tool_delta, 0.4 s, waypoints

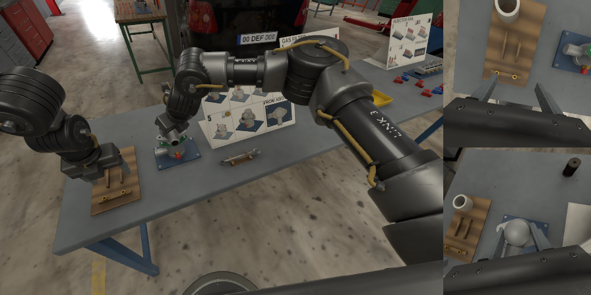R -180 417 463, -42 82 38, 67 0 74, 51. L -322 436 284, -8 98 19, 92 0 39, 78. Base. Head -7 48. Camera 1431, 0 74 67, 100 0 0

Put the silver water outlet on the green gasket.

R499500501501500499489 L500500500 B500500500 E500499
